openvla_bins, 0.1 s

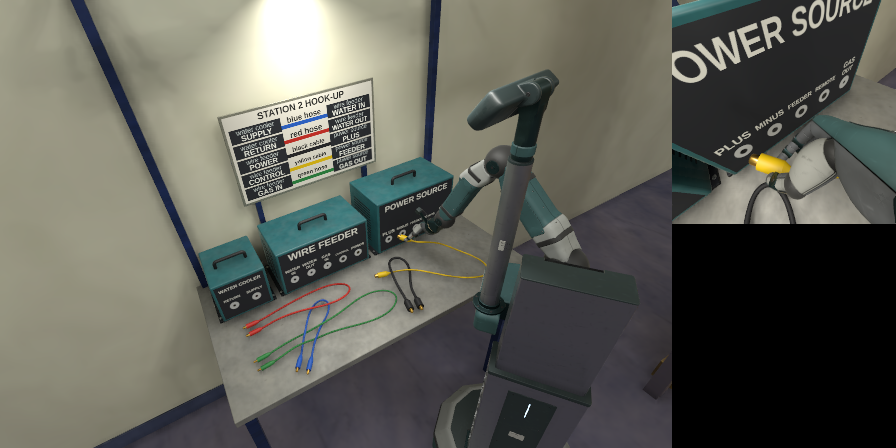R 310 63 1569, -67 58 46, 41 -22 88, 9, tips 16 29 124, 15 62 126, 6 45 62. Base. Camera 1977, -10 -80 -59

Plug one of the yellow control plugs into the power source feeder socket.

137 126 131 122 136 138 0 128 128 128 128 128 128 128 128 128 128 128 128
